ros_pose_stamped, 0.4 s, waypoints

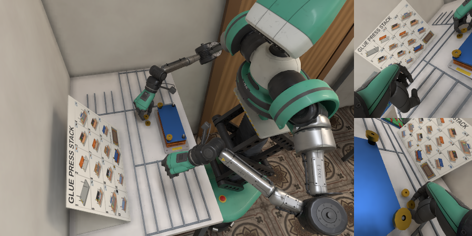R 483 -163 15, 0 0 -100, 80 60 0, 9, tips 15 30 124, 15 64 125, 6 44 66, -9 40 59, -21 40 53. L 433 190 121, -1 -1 -100, -95 32 0, 9, tips 18 -30 107, 18 -64 108, 7 -43 74, -10 -40 66, -21 -39 60. Base. Camera 585 576 948, -21 -59 -78, -97 25 6
right_pose: {position: {x: 0.4832, y: -0.1634, z: 0.0150}, orientation: {x: 0.444, y: 0.896, z: 0.002, w: 0.000}}
right_gripper: {position: 0.0092}
right_thumb: {thumb_x: 0.0146, thumb_y: 0.0297, thumb_z: 0.1237}
right_index: {index_x: 0.0151, index_y: 0.0642, index_z: 0.1248}
right_middle: {middle_x: 0.0063, middle_y: 0.0436, middle_z: 0.0660}
right_ring: {ring_x: -0.0095, ring_y: 0.0404, ring_z: 0.0588}
right_little: {little_x: -0.0212, little_y: 0.0400, little_z: 0.0533}
left_pose: {position: {x: 0.4330, y: 0.1902, z: 0.1206}, orientation: {x: 0.584, y: -0.811, z: 0.001, w: 0.005}}
left_gripper: {position: 0.0087}
left_thumb: {thumb_x: 0.0178, thumb_y: -0.0298, thumb_z: 0.1065}
left_index: {index_x: 0.0182, index_y: -0.0635, index_z: 0.1081}
left_middle: {middle_x: 0.0066, middle_y: -0.0434, middle_z: 0.0742}
left_ring: {ring_x: -0.0097, ring_y: -0.0401, ring_z: 0.0658}
left_little: {little_x: -0.0209, little_y: -0.0390, little_z: 0.0596}
base: {forward: 0.0000, left: 0.0000, turn_left: 0.000}

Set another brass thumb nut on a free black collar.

right_pose: {position: {x: 0.4826, y: -0.1633, z: 0.0556}, orientation: {x: 0.444, y: 0.896, z: 0.002, w: 0.000}}
right_gripper: {position: 0.0000}
right_thumb: {thumb_x: 0.0163, thumb_y: 0.0415, thumb_z: 0.1206}
right_index: {index_x: 0.0172, index_y: 0.0530, index_z: 0.1218}
right_middle: {middle_x: 0.0063, middle_y: 0.0446, middle_z: 0.0625}
right_ring: {ring_x: -0.0104, ring_y: 0.0421, ring_z: 0.0557}
right_little: {little_x: -0.0210, little_y: 0.0404, little_z: 0.0525}
left_gripper: {position: 0.0086}
left_thumb: {thumb_x: 0.0177, thumb_y: -0.0295, thumb_z: 0.1067}
left_index: {index_x: 0.0181, index_y: -0.0636, index_z: 0.1082}
left_middle: {middle_x: 0.0066, middle_y: -0.0436, middle_z: 0.0727}
left_ring: {ring_x: -0.0097, ring_y: -0.0400, ring_z: 0.0657}
left_little: {little_x: -0.0206, little_y: -0.0390, little_z: 0.0597}
base: {forward: 0.0004, left: 0.0000, turn_left: 0.000}
